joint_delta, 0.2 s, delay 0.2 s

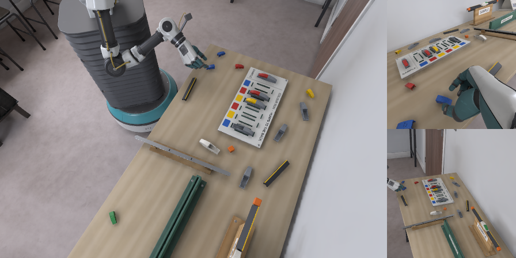R joints -7 20 129 -28 -84 117, 411 -400 42, 70 -6 -71, -8 -100 0, 18, tips 15 24 124, 16 70 125, 6 43 74, -10 40 66, -22 39 59. Torso joints 241. Base. Camera 225 -1119 825, 6 45 -89, 98 -21 -4

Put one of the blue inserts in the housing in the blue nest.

R525482430492555502501t500499500i500501500m500500500r500500500l500500499 B500500500
